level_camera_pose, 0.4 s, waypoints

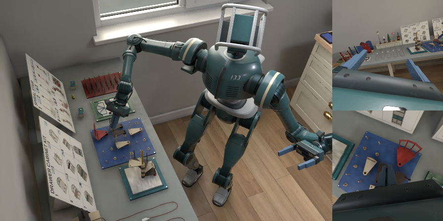R -223 1323 1137, -27 84 -47, -86 0 50, 2. L 546 1124 807, -91 7 -40, -34 41 84, 110. Base. Camera 1411, 3 73 69, 100 -4 0
R444831534473584453414500550002 L637781452409507460466541584110 B500500500

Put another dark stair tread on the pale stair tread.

R446810531472584454414500551000
